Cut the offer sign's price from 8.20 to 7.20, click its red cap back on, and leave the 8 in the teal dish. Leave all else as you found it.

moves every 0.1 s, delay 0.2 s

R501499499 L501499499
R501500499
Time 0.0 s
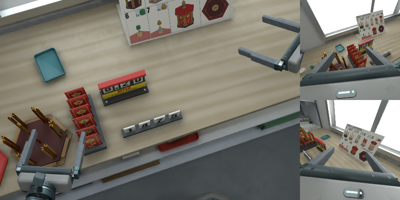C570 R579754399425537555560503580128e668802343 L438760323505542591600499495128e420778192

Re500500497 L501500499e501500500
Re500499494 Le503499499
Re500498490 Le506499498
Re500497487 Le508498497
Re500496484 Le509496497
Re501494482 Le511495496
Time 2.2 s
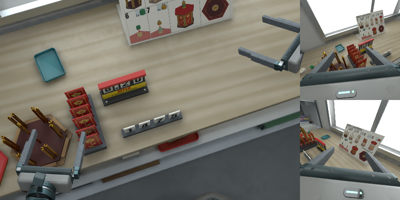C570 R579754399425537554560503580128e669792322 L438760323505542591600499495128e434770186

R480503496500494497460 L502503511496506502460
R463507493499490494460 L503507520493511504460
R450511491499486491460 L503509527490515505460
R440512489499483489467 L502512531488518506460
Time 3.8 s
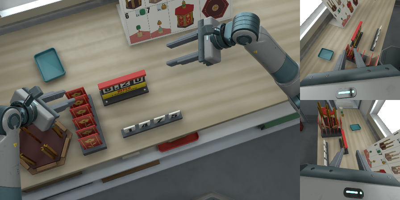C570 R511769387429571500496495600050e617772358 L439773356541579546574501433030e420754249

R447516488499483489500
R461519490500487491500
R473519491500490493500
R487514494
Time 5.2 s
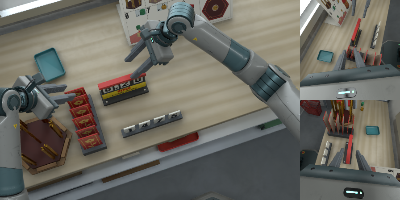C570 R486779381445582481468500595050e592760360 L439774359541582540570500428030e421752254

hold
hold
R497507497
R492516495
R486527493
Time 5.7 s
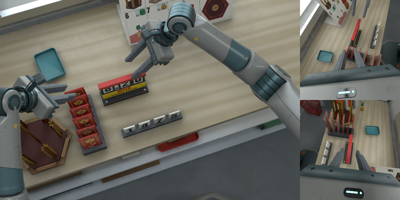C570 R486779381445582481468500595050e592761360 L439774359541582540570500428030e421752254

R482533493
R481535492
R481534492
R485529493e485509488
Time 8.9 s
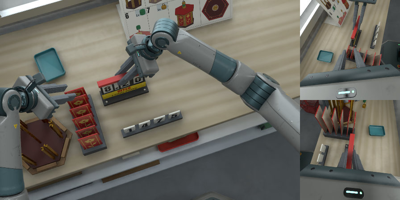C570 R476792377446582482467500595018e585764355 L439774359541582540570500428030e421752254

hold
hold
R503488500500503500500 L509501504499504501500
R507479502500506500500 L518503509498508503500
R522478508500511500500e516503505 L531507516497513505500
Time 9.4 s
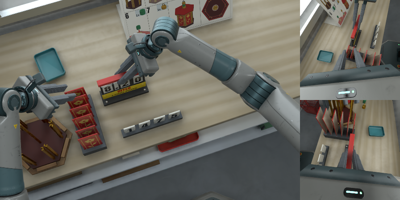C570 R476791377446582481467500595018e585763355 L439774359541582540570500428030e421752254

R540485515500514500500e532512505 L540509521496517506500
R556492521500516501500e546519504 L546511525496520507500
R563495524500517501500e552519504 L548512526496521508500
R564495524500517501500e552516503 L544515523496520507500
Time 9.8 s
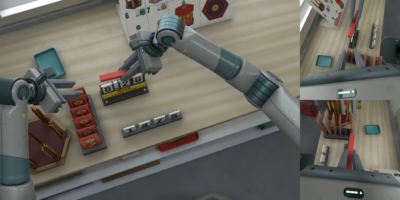C570 R483786380444582488479500598018e594766357 L448776364543585531559500419030e425751266

R563496523499516500500e549513502 L537517518497518507500
R557496520499515500500 L526519511497514505500
R549497517500513499500 L518518506498511504500
R539497513500510499500 L511512502
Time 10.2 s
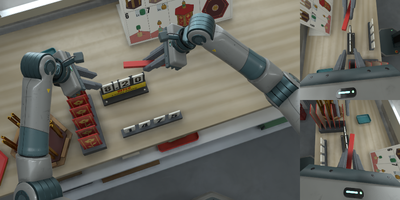C570 R503784388442582499498500600018e611771357 L462782372542589518539500408030e433750280

R529498510500508499500
R518498506
L501500499
hold
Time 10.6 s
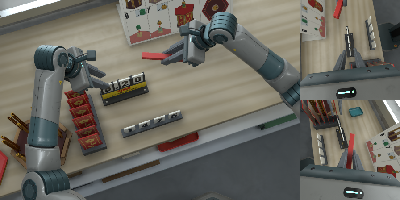C570 R515784393443582505509500600018e619773357 L465786373541590513533500405030e435750282

hold
hold
hold
hold
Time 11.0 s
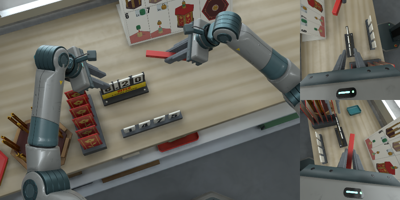C570 R516784393443582506510500599018e620773357 L465786373541590514533500405030e435750282

hold
R500500499
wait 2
L502506500
L503514500
L504523501
L504527501
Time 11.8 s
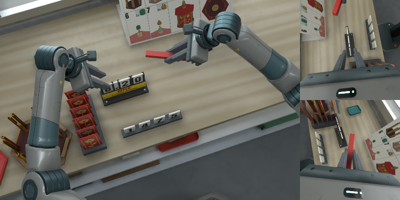C570 R516784393443582506510500599018e620773357 L465788373540590514532500405030e435751282

L503526501500500501500
L503521500
L502513500501500501500
hold
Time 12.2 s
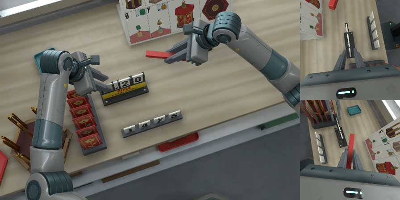C570 R516784393443582506510500599018e620773357 L466796374540591513532500405030e436755282

hold
hold
hold
L501498499500500500470
hold
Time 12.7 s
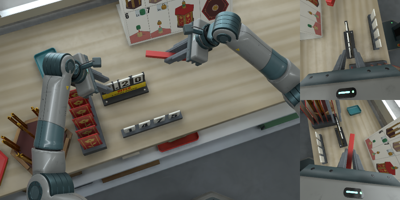C570 R516784393443582506510500599018e620773357 L466798374540591514532500405030e436756281

hold
hold
hold
hold
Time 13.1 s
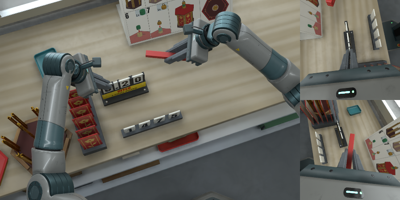C570 R516784393443582506510500599018e620773357 L466798374540591514532500405004e436755281

L500488499
L500476499
L500459500
L501449499e498478513
L501442499e499475515
L500444500500499501500e496471512
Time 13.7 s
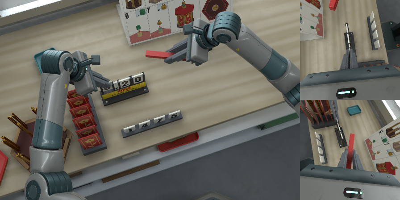C570 R516784393443582506510500599018e620773357 L466790374540591514532500405004e435751283

L494458504501494502500e491471506
L486476509502489504500e490477500
L479494514504483506500
L474506517505480508500
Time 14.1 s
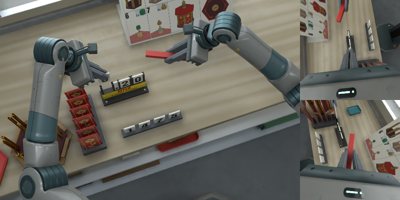C570 R516784393443582506510500599018e620773357 L465774375538591516535501406004e433742284

L471513518505478509500
L471516518505478509500
L471516518505478509500
L471515518505478509500
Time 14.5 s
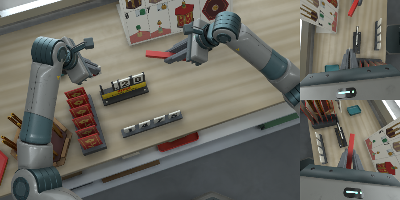C570 R516784393443582506510500599018e620773357 L457776380526593526554509416004e431742282

L471515517505478510500
L471515517505478510500
L471515517506478510500
L471515517506478509500
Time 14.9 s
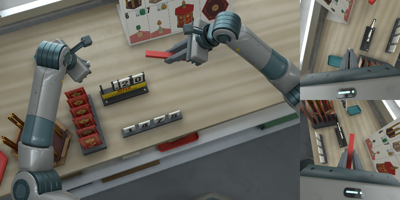C570 R516784393443582506510500599018e620773357 L447781386509593535571519432004e431744281

L470515516506478509500
L470515516505477509500
L470514515505477510500
L471515515505477510500
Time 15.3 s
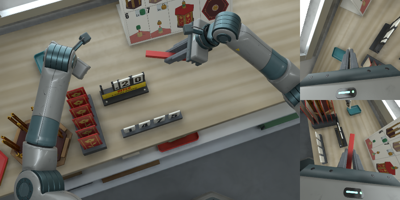C570 R516784393443582506510500599018e620773357 L437787391491591541583530453004e433746282

L471514514505478510500
L471514514505478510500
L470514514505478510500
L471514514505478509500
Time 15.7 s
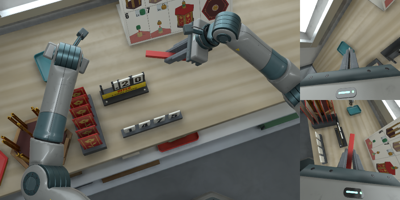C570 R516784393443582506510500599018e620773357 L427792397471587540589540477004e437748287

L471515513505478509500e522497525
L473515512505478509500e522492527
L476514509505480509500e520488526
L479512506504482508500e520488525
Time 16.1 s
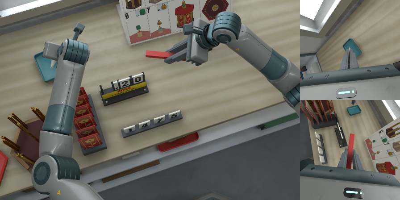C570 R516784393443582506510500599018e620773357 L418797401454581535587549501004e443748294

L484511504503486506500e520490523
L487508502503489505500e517492518
hold
hold
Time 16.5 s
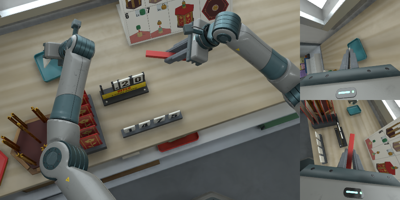C570 R516784393443582506510500599018e620773357 L411802404441576528581556519004e448745300

hold
hold
L500509500
L500519502499499500500e515499512
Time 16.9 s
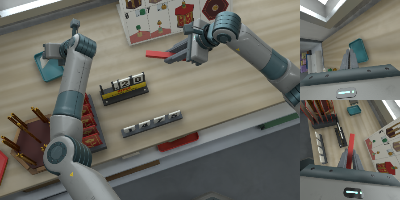C570 R516784393443582506510500599018e620773357 L409803404438574526579557523004e449744301

L500526503e518498515
L499524503e517496515
L499516501e512497510
hold
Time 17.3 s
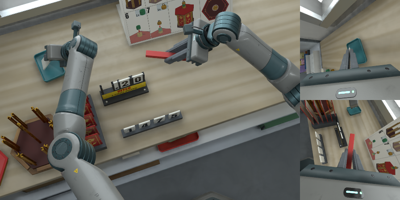C570 R516784393443582506510500599018e620773357 L409810405438574525578558523004e452744304

hold
hold
hold
hold
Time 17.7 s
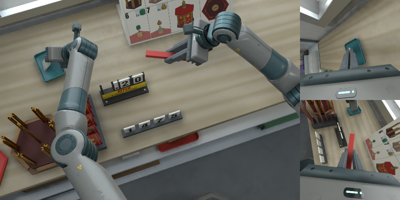C570 R516784393443582506510500599018e620773357 L409812405438574525579557523004e453743304

hold
L501499499500500500526
hold
hold
L501498498
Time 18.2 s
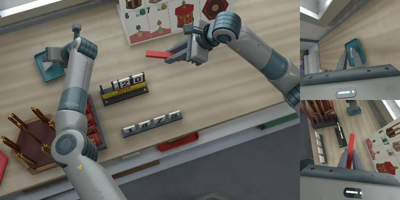C570 R516784393443582506510500599018e620773357 L409812406438574525579557523030e453743305

hold
L501498498
hold
hold
hold
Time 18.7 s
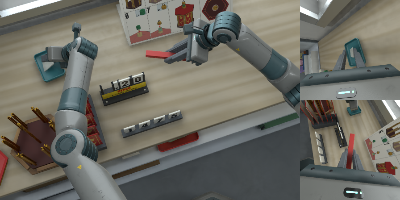C570 R516784393443582506510500599018e620773357 L409812406438574525579557523030e453743305

L507488496e497492501
L515477493e489486497
L525463488500501500500e479481490
L535457482499503499500e475481486
L541457479498509496500
L545461477496516493500
